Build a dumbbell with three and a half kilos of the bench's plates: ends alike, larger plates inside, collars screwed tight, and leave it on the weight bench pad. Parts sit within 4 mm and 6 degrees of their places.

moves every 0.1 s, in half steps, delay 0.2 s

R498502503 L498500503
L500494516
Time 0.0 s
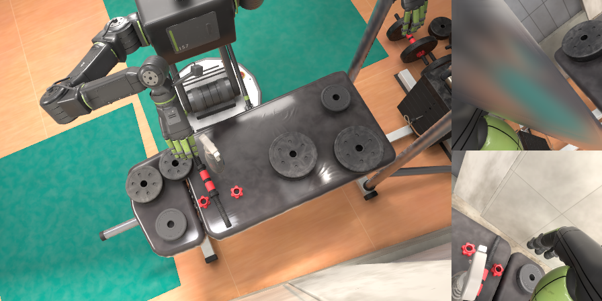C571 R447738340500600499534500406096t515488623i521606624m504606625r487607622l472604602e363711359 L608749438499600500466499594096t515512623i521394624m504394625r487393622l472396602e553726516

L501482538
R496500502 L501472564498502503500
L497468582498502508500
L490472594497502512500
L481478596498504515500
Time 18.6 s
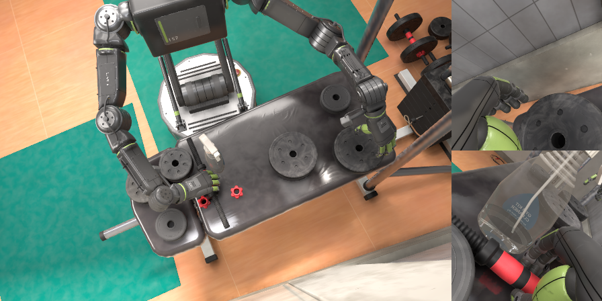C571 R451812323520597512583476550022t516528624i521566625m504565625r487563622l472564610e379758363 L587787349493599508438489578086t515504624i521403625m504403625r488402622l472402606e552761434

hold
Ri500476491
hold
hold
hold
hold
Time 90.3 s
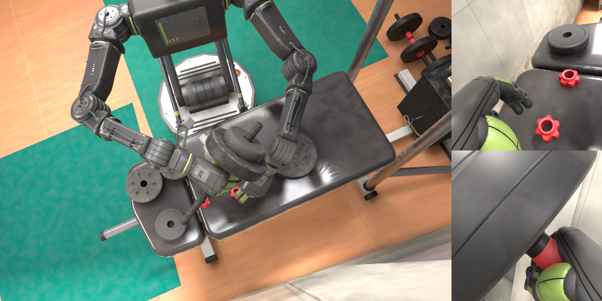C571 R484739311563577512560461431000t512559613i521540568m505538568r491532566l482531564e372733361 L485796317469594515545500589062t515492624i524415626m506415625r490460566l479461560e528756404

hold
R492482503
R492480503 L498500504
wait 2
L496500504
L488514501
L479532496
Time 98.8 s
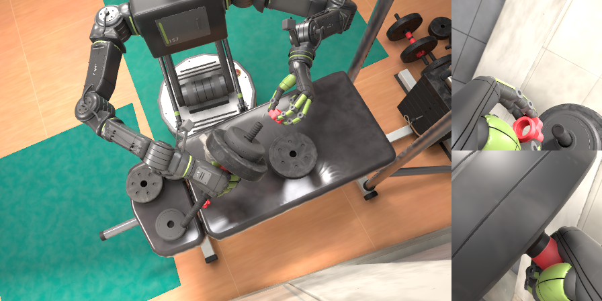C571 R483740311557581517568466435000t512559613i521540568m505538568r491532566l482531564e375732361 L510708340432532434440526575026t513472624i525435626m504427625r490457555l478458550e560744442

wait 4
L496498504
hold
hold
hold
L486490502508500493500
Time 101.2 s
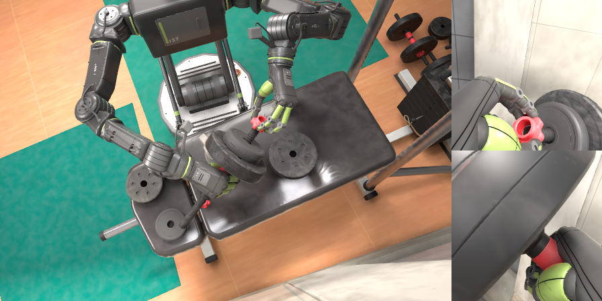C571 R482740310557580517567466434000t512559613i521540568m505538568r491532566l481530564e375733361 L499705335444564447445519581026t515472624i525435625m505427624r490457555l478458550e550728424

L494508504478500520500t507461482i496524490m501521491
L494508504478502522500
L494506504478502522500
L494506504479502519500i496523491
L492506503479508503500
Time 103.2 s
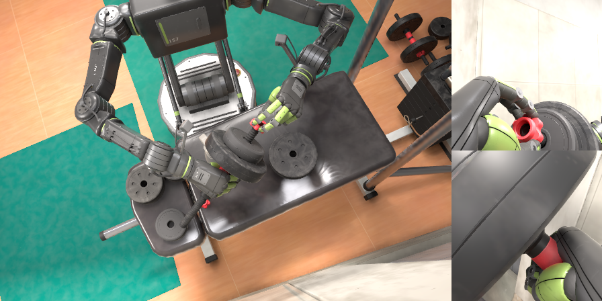C571 R482740310557580517567466434000t512559613i521540568m505538568r491532566l481530564e375733361 L499706335426540446488572568025t512472624i525436625m505427624r490457555l478458550e557744436

L500494513t508464484i495521492m501519493
L502492514t507471489i496517494m501516495
L499492511
Lt508466486i495520492m501518493
Lt508462483i495522491m501520492
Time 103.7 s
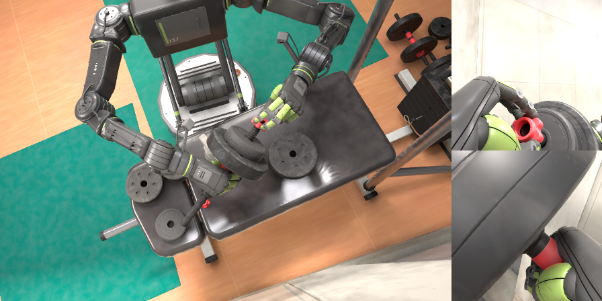C571 R483739311557581517568466435000t512559613i521540568m505538568r491532566l482530564e375732361 L500706336426540446488572569026t512472624i525436625m505427624r490457555l478458550e557744437

Lt509460481i495523490m501521492
Lt507469488i496517494m500516495
Lt502489497i498506498m500506498
Lt500501500i499499500m500499500
Lt500503500i500497500m500497500
Lt500504500i500495500m500495500
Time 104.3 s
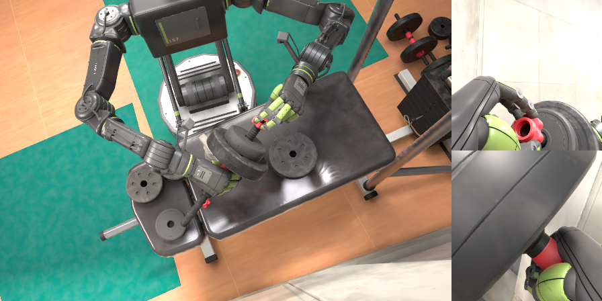C571 R483739311557581516567466435000t512559613i521540568m505538568r491532566l482530564e375732361 L500705336426540446488572569026t512473624i525436625m505427624r490457555l478458550e557744437

Lt502518500i500480500m501482501r500502504l500501504
Lt503528499i499473499m501476500l500501503
Lt502520500i499480500m501485501r500502507l501502506
Lt501508500i499492500m501498500r500501504l501501502
Li499499500m500505500r500500504l501502503
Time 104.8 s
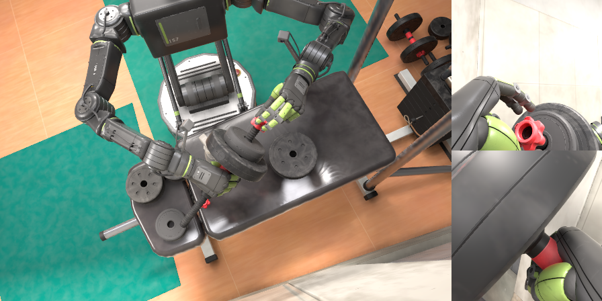C571 R483740311557581516568466435000t511559613i521540568m505538568r491532566l482530564e375732361 L500705337426539446488572568063t514491624i525416626m506409625r490458559l478459553e558744437

Lm500504500r500500502l501501503
Lr500500502
Lr500500502
Ll500499501
Lr500501501
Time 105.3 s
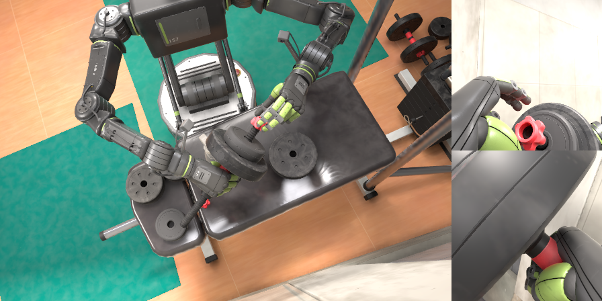C571 R483740311557581517568466435000t511559613i521540568m505538568r491532566l482530564e375732361 L500705337426539446488572568075t515499624i524408625m506408625r490459565l479462559e558744437

hold
L488496496502492492500
L485494490503486486500e499470493
Re529494501 L483490489504482484500e496470489
L488490487504482484500e493482483
L497494487e495492484
L508500484502496496500e496502489
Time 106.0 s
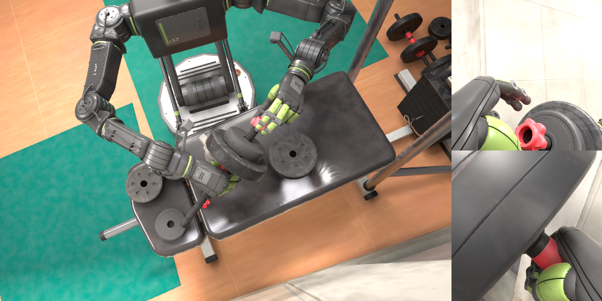C571 R483740311557581517568466435000t512559613i521540568m505538568r491532566l482530564e375733361 L499704334434546441488571569075t515499624i524408625m506408625r490460566l479461559e557739436

Re531492500 L523500473e494504486
L532496464t500499500
L520476461
L495454466t500497500
L466450487
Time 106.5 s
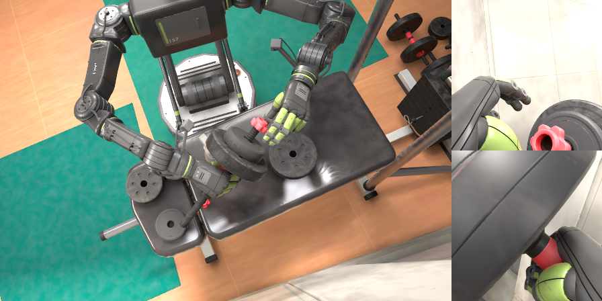C571 R483740311557580517567466434000t512559613i521540568m505538568r491532566l482530564e375732361 L505704326439550438488571569077t515500624i524408625m506408625r490460566l479461559e555737432

L449458512t501498500
L445482537
L454512551t502501500
L479540545t502503500
L504556531e522532536
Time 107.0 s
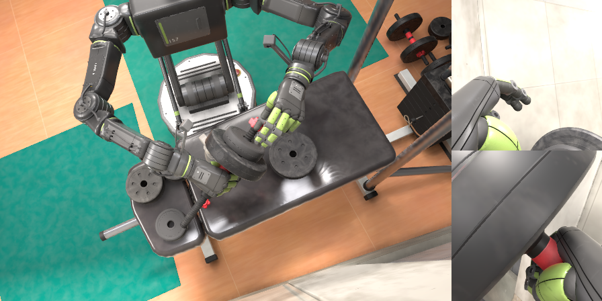C571 R482740311557580516568465435000t512559613i521540568m505538568r491532566l482531564e375732361 L498693324439550438488571569072t514495624i524408625m506408625r490460566l479461559e551731426

L526550506t499503500e518528531
L538534483t498502500
L534504464t497501500
L520476456
L492454467t498499500
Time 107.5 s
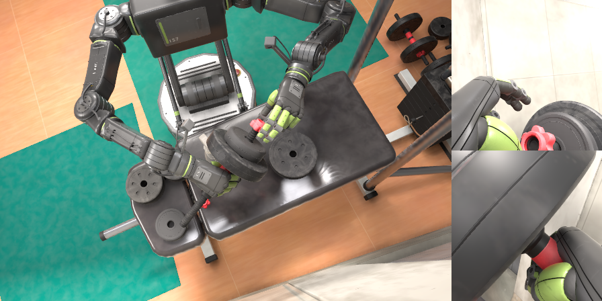C571 R483740311557581516567466434000t511559613i521540568m505538568r491532566l482530564e375731361 L502704328439550438488571569076t517500624i524408625m506408625r490460566l479461559e556736433

L467448485t499498500
L450458515t501498500
L443482536
L455514549t503501500
L476540548t502503500
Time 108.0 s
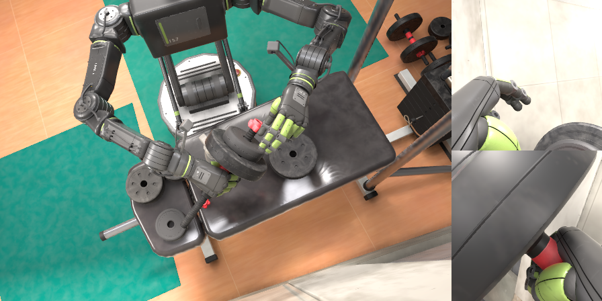C571 R482739311557580517568465435000t511559613i521540568m505538568r491532566l482531564e375732361 L500695321439550438488571569074t512497624i524408625m506408625r490460566l479461559e551731425

L503552529e522526536
L524550510t499503500e517526529
L518538509t498502500e514524525
L501526516e508518515
L493514519t499500500
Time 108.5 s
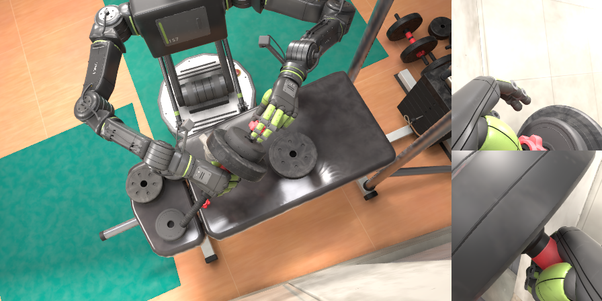C571 R483740311557581516567466434000t512559613i521540568m505538568r491532566l482530564e375732361 L498704329439550438488571569076t517499624i524408625m506408625r490460566l479461559e556735433

L494510517t500499500
L496502512t500499500
L495502506
hold
hold
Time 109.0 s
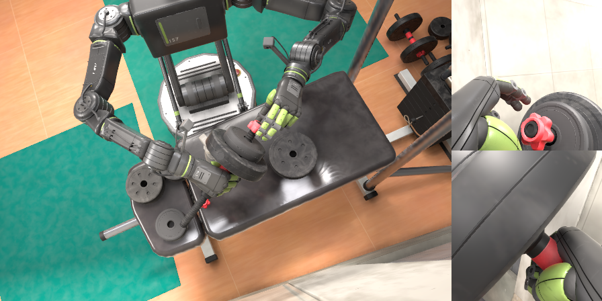C571 R483739311557581516567466435000t512559613i521540568m505538568r491532566l482531564e375732361 L500708332439550438488571569076t515499625i524408625m506408625r490460566l479461559e557737436

L482490500
L475480496
L486484493
L505494487
L524500474
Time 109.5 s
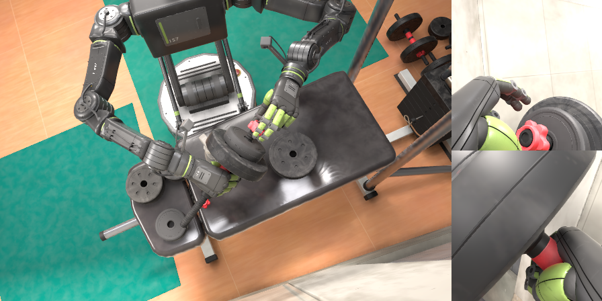C571 R483739311557581517567466435000t512559613i521540568m505538568r491532566l482531564e375732361 L497705330439550438488571569075t515499625i524408625m506408625r490460566l479461559e556736434

L532496463
L516476459t499498500
L492454467
L462448490t500497500
L444460517
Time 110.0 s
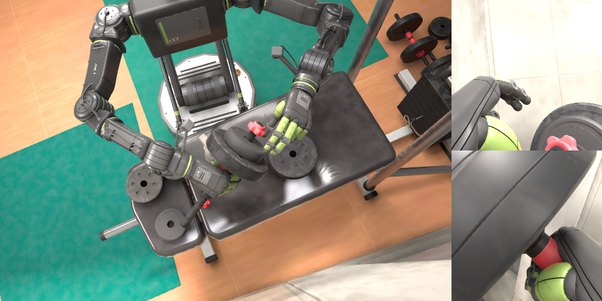C571 R483739311557580517567466434000t511559613i521540568m505538568r491532566l482531564e375732361 L504702320439550439488571569076t514499624i524408625m506408625r490460566l479461559e553735429

L445490542t502499500e507494513
L458520553t503502500e518508527
L487546543e523528534
L512558524t500504500e521534533
L533546497t498504500e512530520
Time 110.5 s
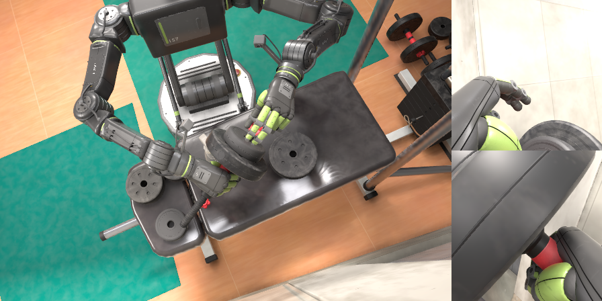C571 R483740311557581516568465435000t511559613i521540568m505538568r491532566l482530564e375732361 L494698327439550438488571569072t516495625i524408625m506408625r490460566l479461559e552730428

L541524472
L528490458t497500500
L506464458t497498500
L475448478t499497500
L453450503t500497500
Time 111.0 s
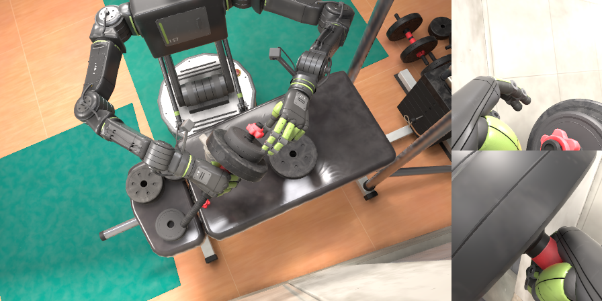C571 R483739311557580517567466434000t511559613i521540568m505538568r491532566l482531564e375732361 L503704321439550438488571569078t514501624i524408625m506408625r490460566l479461559e554734430

L443474532t502498500
L448506550t503500500e512498520
L473536549
L499554538t501503500
L524554510t499504500
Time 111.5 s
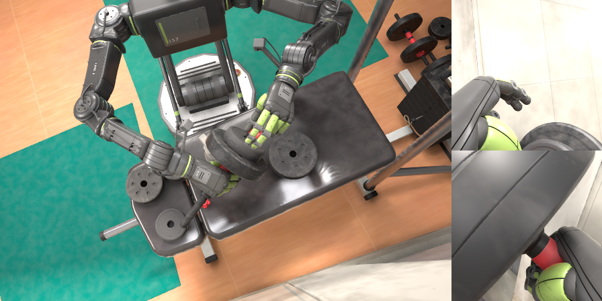C571 R483740311557581516568465435000t512559613i521540569m505538568r491532566l482531564e375732361 L493697325439550438488571569072t515495624i524408625m506408625r490460566l479461559e552728427

L539538484
L534506464t498501500
L518474455t498499500
L489452468
L465448489t500497500
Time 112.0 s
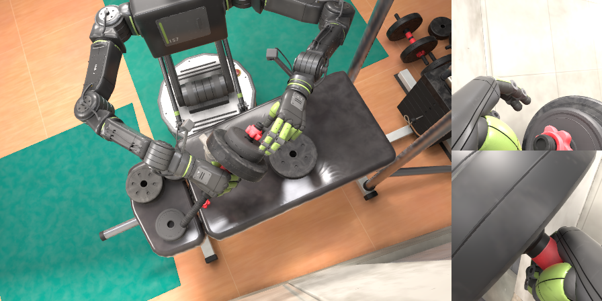C571 R483739311557581517567466434000t512559613i521540568m505538568r491532566l482531564e375731361 L502706321439550438488571569078t515501624i524408625m506408625r490460566l479461559e554733431

L445462519t501497500
L443488543t503499500
L459522551e517510524
L484548546e526524538
L512556524t500503500
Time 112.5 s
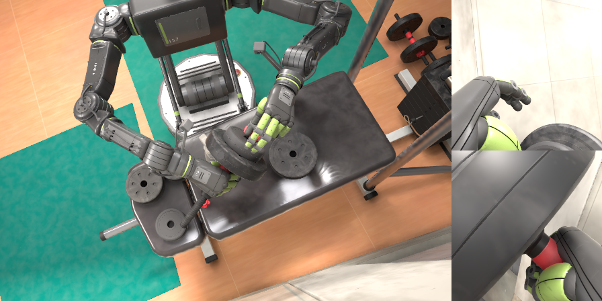C571 R482740311557581516568465435000t511559613i521540569m505538568r491532566l482531564e375732361 L493697322439550438488571569072t515495624i524408625m506408625r490460566l479461559e551728426

L532550498t498503500
L537522472
L531490457t497500500
L504462462
L476446477t499498500
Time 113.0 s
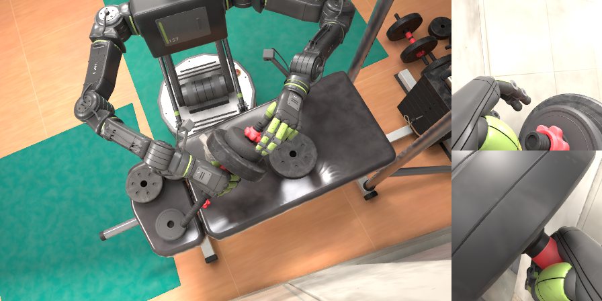C571 R483739311557581517567466434000t511559613i521540568m505538568r491532566l482530564e375731361 L500707321439550438488571569077t515501624i524408625m506408625r490460566l479461559e555732431

L453454505
L439472532t502498500
L449506548t503500500
L469536552t503503500
L501552534e522526531
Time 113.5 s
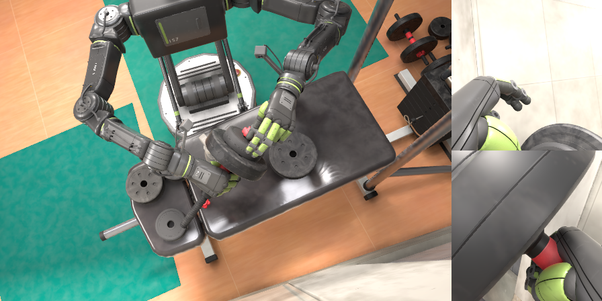C571 R482740311557580516568465435000t511559613i521540569m505538568r491532566l482530564e375732361 L493697320439550438488571569072t513496624i524408625m506408625r490460566l479461559e550726425

L520554514t499504500
L513544513
L500530518t497501500
L493516519t498500500
L496510516t499499500
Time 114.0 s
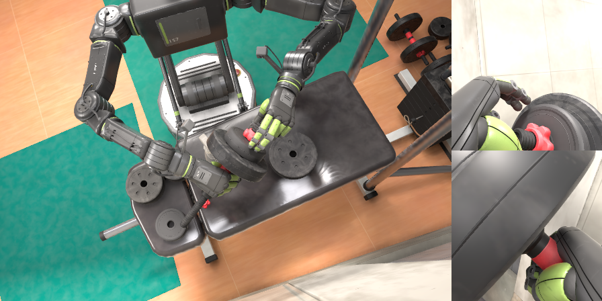C571 R483740311557581516568466434000t512559613i521540569m505538568r491532566l482530564e375732361 L496709326439550438487571569076t516499624i524408625m506408625r490460566l479461559e555732433

hold
hold
hold
L481490502502502501500
L474482498
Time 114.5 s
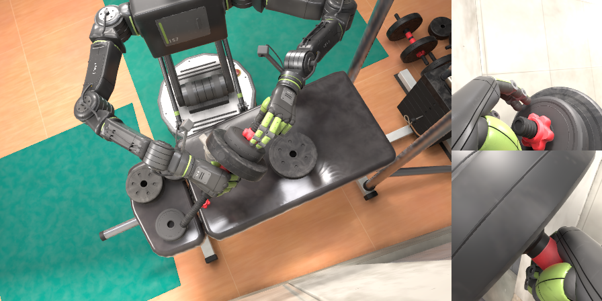C571 R483739311557581517567466435000t512559613i521540569m505538568r491532566l482530564e375732361 L496710328439550438488571569076t515499624i524408625m506408625r490460566l479461559e557733435

L483486494
L501496489499500502500
L514508485
L523512480t500499500
L522500475
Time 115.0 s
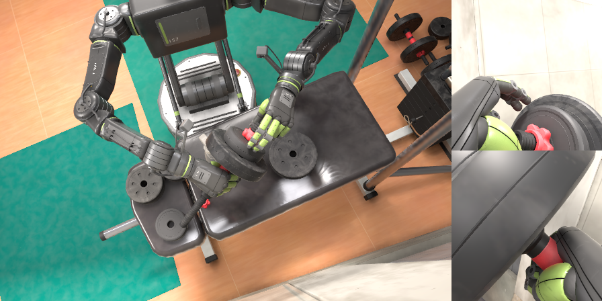C571 R482739311557581517567466435000t512559613i521540569m505538568r491532566l482530564e375732361 L495708325438549439487571570076t515499624i524408625m506408625r490460566l479461559e555731432

L514486473
L498472477t500498500
L489466481
L496474487
L507494490
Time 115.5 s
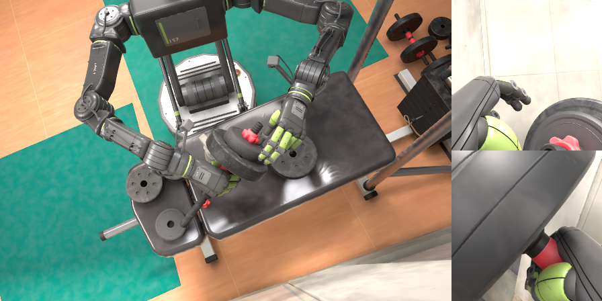C571 R483739311557580517567466435000t511559613i521540569m505538568r491532566l482530564e375732361 L501705317438549439487570570075t514499624i524408625m506408625r490460566l479461559e553730428

L514524507
L513544527e519532525
L494544546t500501500
L468532558
L449512557
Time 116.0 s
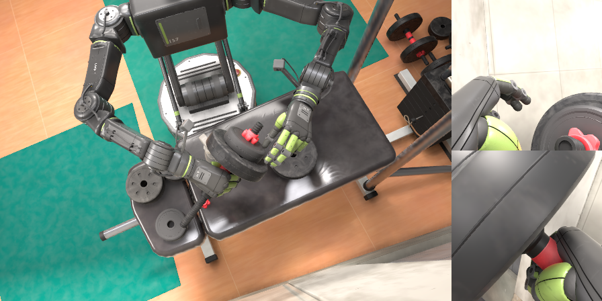C571 R483740311557581517568466435000t511559613i521540569m505538568r491532566l482530564e375732361 L505709317438549439487571570074t515498624i524408625m506408625r490460566l479461559e553732428

L444496548
L460496531
hold
hold
L491502504
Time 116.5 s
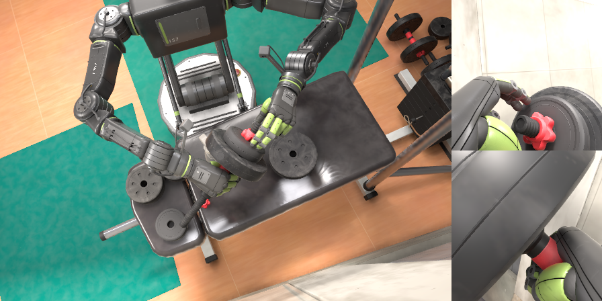C571 R482739311557581516567466435000t512559613i521540569m505538568r491532566l482530564e375732361 L496711328438549439487571569075t515498624i524408625m506408625r490460566l479461559e557732435

L489502508
L487508516504498500500
L490512524509492505500
L490508520517484515500
L488504510525480526500
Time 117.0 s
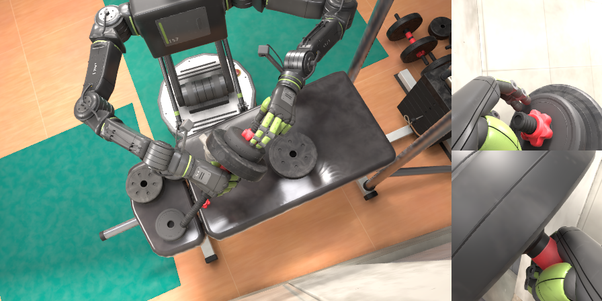C571 R483740311557581517568466435000t512559613i521540569m505538568r491532566l482530564e375732361 L496712329439550439485569571075t515498624i524408625m506408625r490460566l479461559e557733436

L489498504529476531500e491494482
L492498503533472532500
L491496504533472532500
L490496502533474532500
L493496501532474534500
